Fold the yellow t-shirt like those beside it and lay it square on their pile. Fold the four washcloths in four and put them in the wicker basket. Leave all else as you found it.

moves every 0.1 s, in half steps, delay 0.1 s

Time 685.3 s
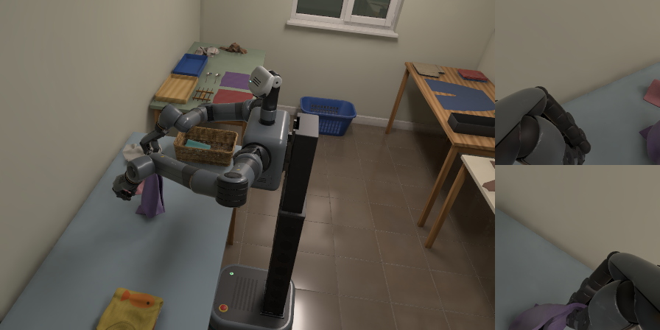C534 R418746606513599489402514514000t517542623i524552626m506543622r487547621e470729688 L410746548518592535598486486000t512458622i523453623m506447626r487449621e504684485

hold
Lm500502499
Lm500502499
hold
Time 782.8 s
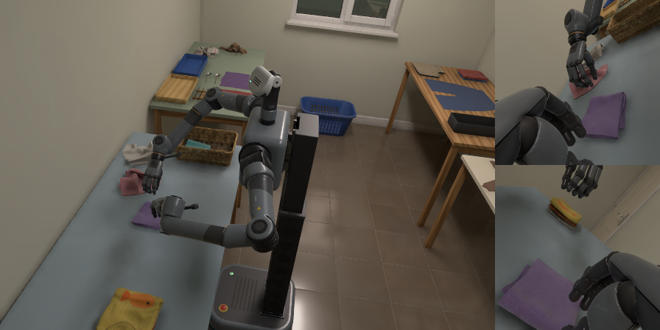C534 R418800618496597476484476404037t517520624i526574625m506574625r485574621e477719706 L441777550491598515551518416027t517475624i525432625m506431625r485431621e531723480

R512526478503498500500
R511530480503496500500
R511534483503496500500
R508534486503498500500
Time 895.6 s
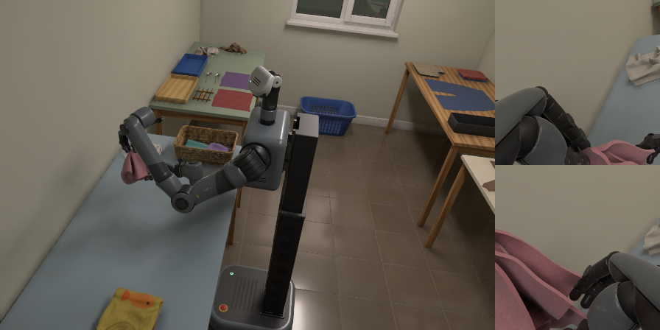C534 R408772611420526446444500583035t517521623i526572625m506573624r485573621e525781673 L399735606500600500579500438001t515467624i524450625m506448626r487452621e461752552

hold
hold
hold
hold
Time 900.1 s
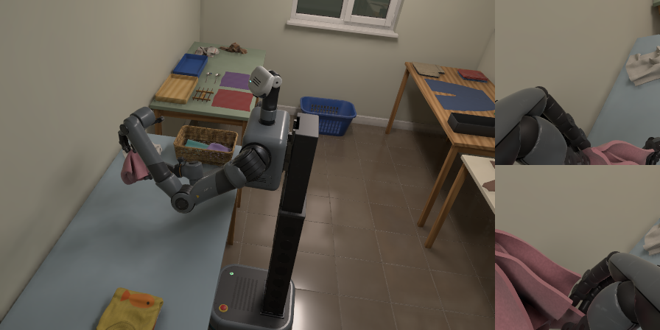C534 R408772611420526446444500583016t517529623i525560625m506561625r486561621e525781673 L399735606500600500579500438001t515467624i524450625m506448626r487452621e461752552

Rt500504500i499494500m500495500r500495500
Rt500504500i499494500m500495500r500495500
Rt500504500i500495499m500495500r500495500
Rt500504500i499494499m500495500r500495500
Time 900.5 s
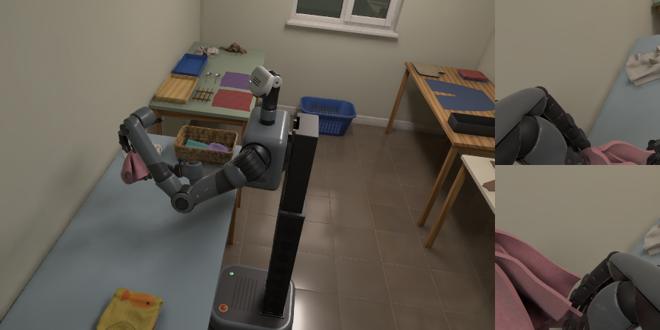C534 R408772611420526446444500583005t517533623i524553625m506555625r487555621e525781673 L399735606500600500579500438001t515467624i524450625m506448626r487452621e461752552

Rt500504500i500495499m500495500r500495500
Rt500505500m500495500r500495500
Rt500507500
Rt501511497i499493498m500497498
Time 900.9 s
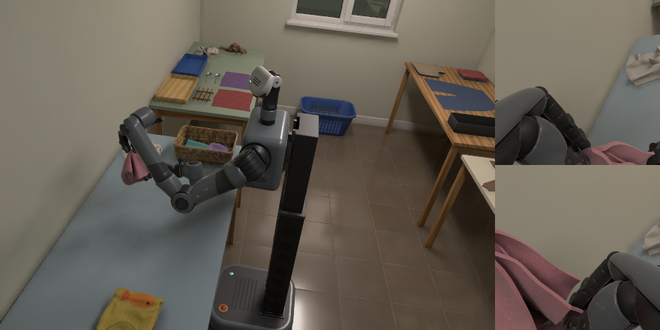C534 R408772611420526446444500583000t517534624i524552625m506550626r487549621e525781673 L399735606500600500579500438001t515467624i524450625m506448626r487452621e461752552

Rt502523492i499485494m500492496
Rt504533485i498479490m500489494
Ri498480490m500489494
hold
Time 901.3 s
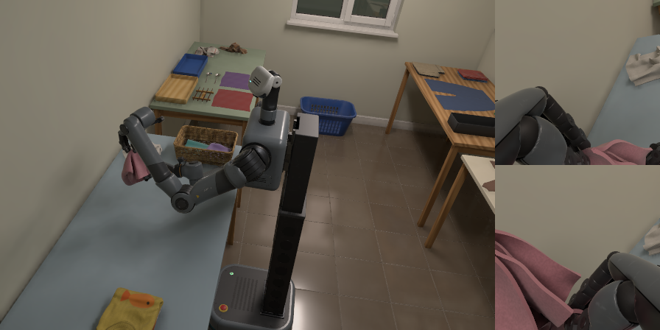C534 R408772611420526446444500583000t516536624i524550625m506550625r487548621e525781673 L399735606500600500579500438001t515467624i524450625m506448626r487452621e461752552

hold
hold
hold
hold
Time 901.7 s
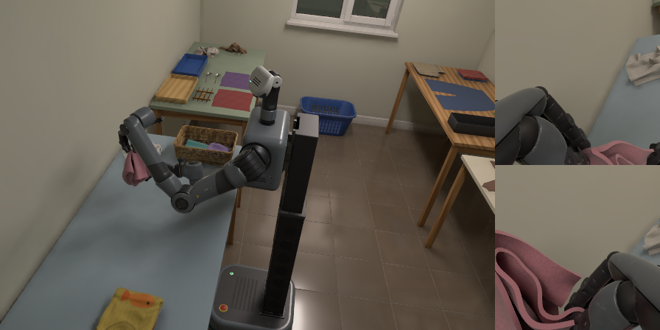C534 R408772611420526446444500583000t515537624i524551625m506550625r487548621e525781673 L399735606500600500579500438001t515467624i524450625m506448626r487452621e461752552

hold
hold
hold
hold
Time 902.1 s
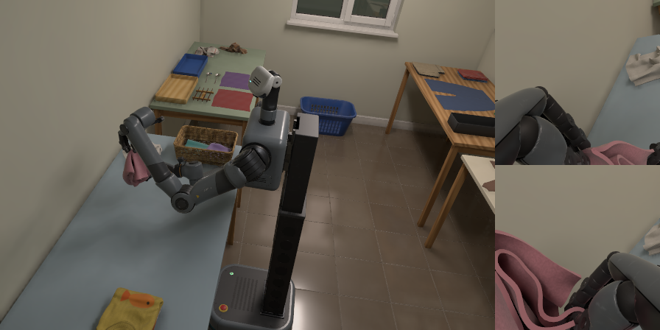C534 R408772611420526446444500583000t515537624i524551625m506550625r487548621e525781673 L399735606500600500579500438001t515467624i524450625m506448626r487452621e461752552

hold
hold
hold
hold
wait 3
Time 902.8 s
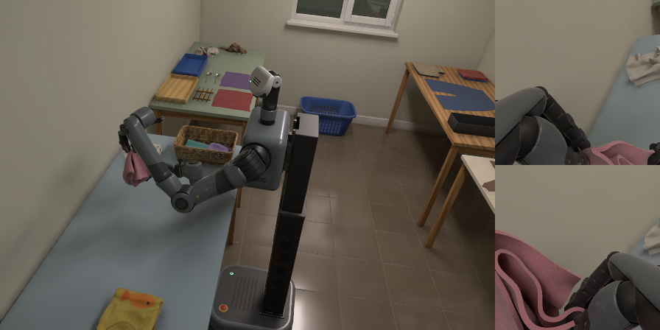C534 R408772611420526446444500583000t515537624i524551625m506550625r487548621e525781673 L399735606500600500579500438001t515467624i524450625m506448626r487452621e461752552

hold
L500498500t505471488i499517492m500511494r500499500
Lt504484494i500504498m500500497r499492501
L500496497t503503499i501487501m500486500r498483501
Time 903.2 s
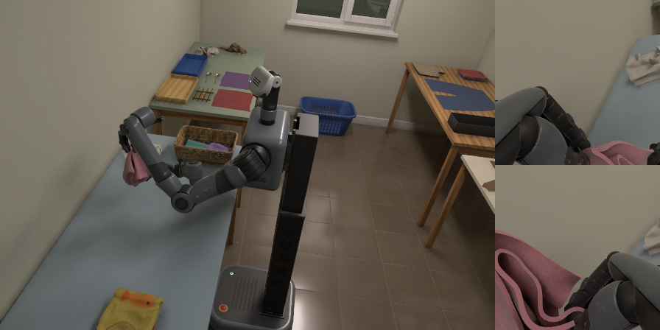C534 R408772611420526446444500583000t515537624i524551625m506550625r487548621e525781673 L398735606500600500579500438002t515467624i524449625m506447626r487450621e461752552

Lt502513500i502478500m500484499r498480501
Lt502516500i502478499m500481499r498481500
L501498499t500512501m500489499r499489499
Lt500504500i500495499
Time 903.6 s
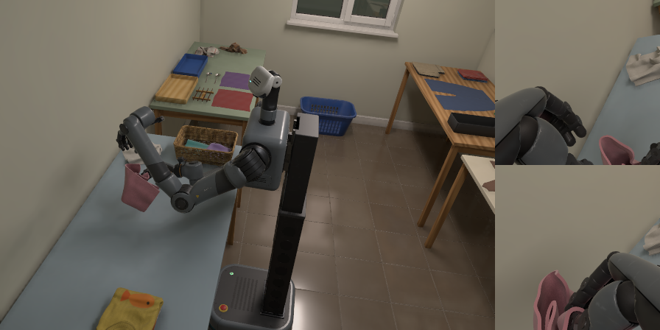C534 R408772611420526446444500583000t515537624i524551625m506550625r487548621e525781673 L399734606500600500579500438036t517480623i526427624m506427625r485427621e460752551

L500498500i500499500
Li500501501
hold
hold
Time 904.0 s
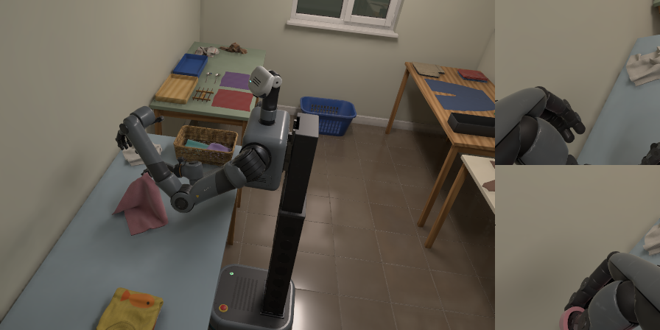C534 R408772611420526446444500583000t515537624i524550625m506550625r487548621e525781673 L398734606500600500579500438038t517480623i526426625m506426625r485426621e460752551

hold
hold
hold
hold
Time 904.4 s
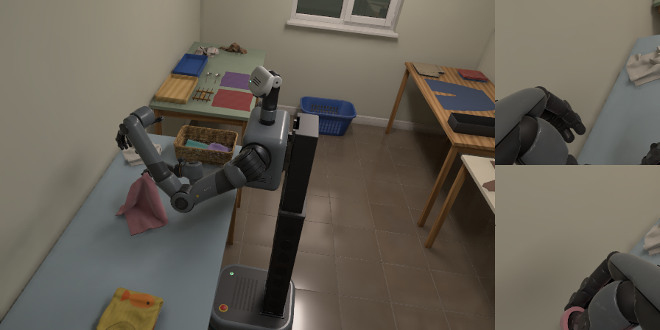C534 R408772611420526446444500583000t515537624i524550625m506550625r487548621e525781673 L398734606500600500579500438038t517480623i526427625m506426625r485426621e460752551

hold
hold
Re489496512
Re468486536
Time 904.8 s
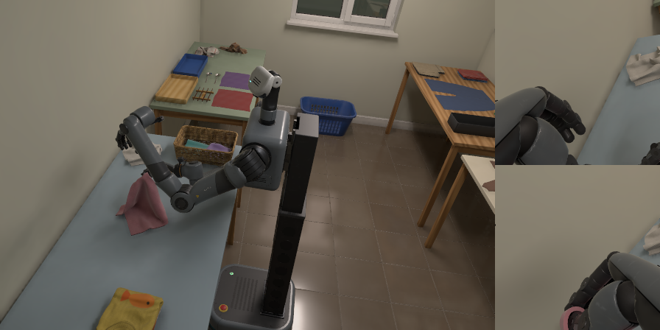C534 R408772611420526446444500583000t515537624i524550625m506550625r487548621e525780674 L398734606500600500579500438038t517480623i526427625m506426625r485426621e460752551

R499498501e451476552
Re445470555
Re443466551
R500498503e449466545 L500498497
